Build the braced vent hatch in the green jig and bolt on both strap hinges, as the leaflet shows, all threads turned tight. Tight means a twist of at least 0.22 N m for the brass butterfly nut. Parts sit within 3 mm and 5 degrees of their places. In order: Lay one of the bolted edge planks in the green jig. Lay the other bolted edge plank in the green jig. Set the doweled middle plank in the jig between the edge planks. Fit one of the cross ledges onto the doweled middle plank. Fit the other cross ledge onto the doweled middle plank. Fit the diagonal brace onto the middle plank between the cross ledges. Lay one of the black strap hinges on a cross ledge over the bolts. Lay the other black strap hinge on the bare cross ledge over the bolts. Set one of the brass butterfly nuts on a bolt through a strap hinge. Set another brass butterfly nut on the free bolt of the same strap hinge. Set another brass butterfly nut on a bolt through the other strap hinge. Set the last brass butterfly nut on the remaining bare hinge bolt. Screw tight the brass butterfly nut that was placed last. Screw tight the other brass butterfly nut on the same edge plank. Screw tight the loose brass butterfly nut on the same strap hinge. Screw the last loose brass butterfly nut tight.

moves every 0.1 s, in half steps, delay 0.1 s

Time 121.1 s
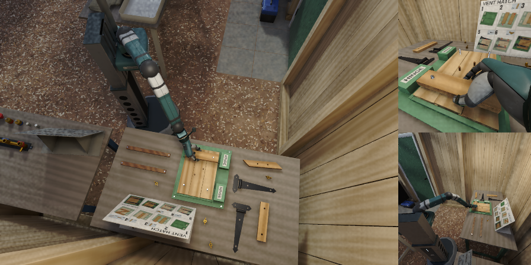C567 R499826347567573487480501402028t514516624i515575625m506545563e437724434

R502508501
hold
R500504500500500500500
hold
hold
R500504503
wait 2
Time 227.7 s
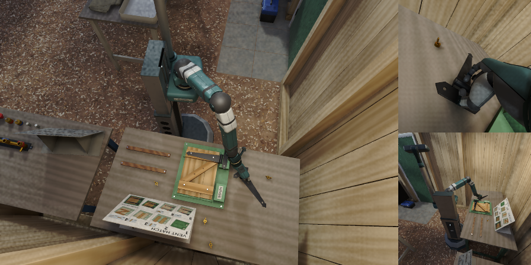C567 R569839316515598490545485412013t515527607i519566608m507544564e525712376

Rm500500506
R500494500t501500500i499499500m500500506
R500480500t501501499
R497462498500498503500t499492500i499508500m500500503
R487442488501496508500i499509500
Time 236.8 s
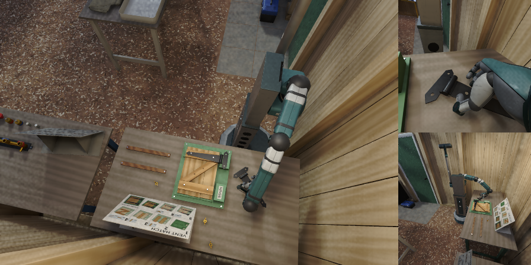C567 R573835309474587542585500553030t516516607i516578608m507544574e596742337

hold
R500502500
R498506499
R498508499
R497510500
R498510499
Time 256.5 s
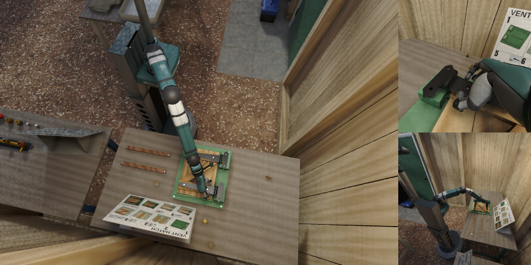C567 R514823293550585484479494402023t518521607i517574609m507545563e467724393

R499508502
R500508500
R500510500
R499510502
R499506502
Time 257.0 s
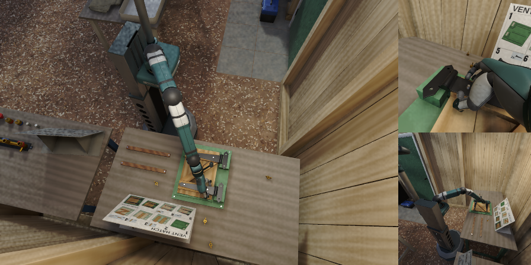C567 R514826293550585484479494402023t518521607i517574609m507545563e467727393

Ri504476487
hold
R498502499
hold
R500498500500500500500
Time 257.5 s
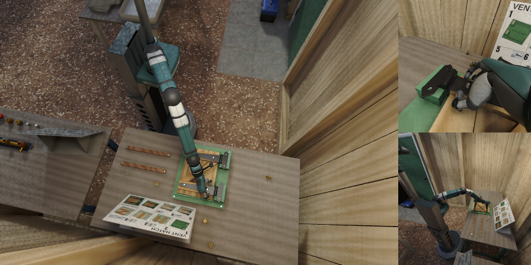C567 R514827294550585484479494402024t520521607i521574610m507545563e467727392

hold
hold
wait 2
R504500501
R504502501499498502500t499517495i500481490
Rt499506499i499493498
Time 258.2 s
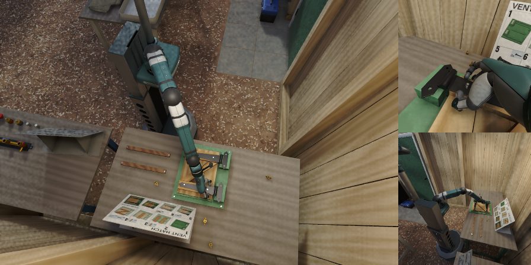C567 R513827294550585484478495403024t520521607i521574609m507545563e467727392

Rt500499500i500501500
Rt500496500i501503500
Rt500494500i501506499
Rt498493502i498506501m500499505
Rt497496501i497503500m500499506
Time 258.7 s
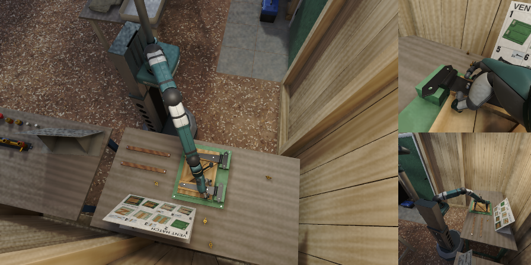C567 R514827294550585484479494402030t520516607i520578609m507545563e467727392

Rt497499501i497501500m500500506
R500496500i498499499m500500506
R500480500i498500500m500500505
R497462500t500505498i500494498m499499504
R480446500500502503500t501512498i501488499
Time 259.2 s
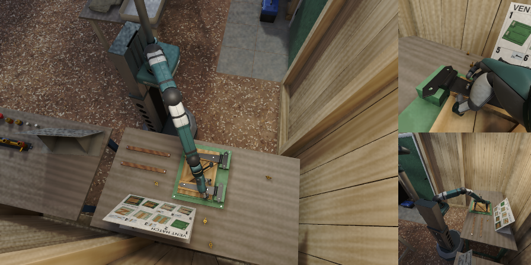C567 R514825294550585484479494402032t516514609i516580609m507544572e467726393

R457438498501502506500i501489499m500500501
R422452497503504510500t501510499i500495500
R391474499503506512500t500505500i500497500
R376492503505506514500t500498499i501495498m500500499
R374504506507506515500i500496500m499500500
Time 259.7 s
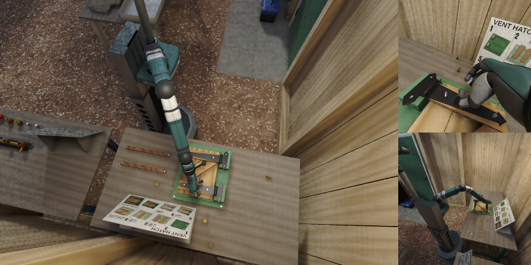C567 R494813293542589483476493403012t517528607i517568608m506544574e457710393

R374514512507506515500t500501500i500498500
R373520518507506515500m500500501
R373524523508506516500t500504500
R377526526509504514500t500505498i501494498m500500499
R384530529508504513500t500501500i500499500m500501500
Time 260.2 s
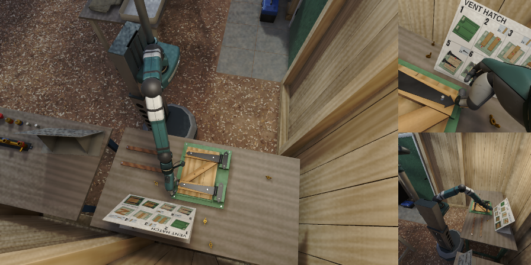C567 R463817296530594487472495404011t517528607i517565608m506543574e445706393

R393536530509504512500i500501500m500501500
R409540530508504509500m500500501
R427540525507504508500
R447540521504502505500
R464538515502502504500
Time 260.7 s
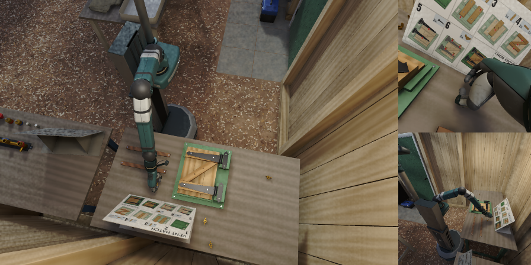C567 R435828304520598493468499405010t517529607i518565607m506544574e433709391

R480534507
R490528503
R497516500
hold
R500500500
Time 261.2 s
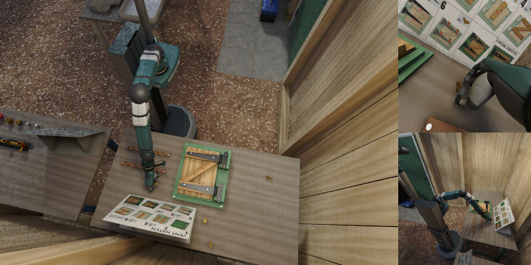C567 R431835306519598493468500405010t517529607i518565607m506544575e431714390

hold
hold
R500502500502498501500
R502504501502494504500
R502508501502492504500
R502510501
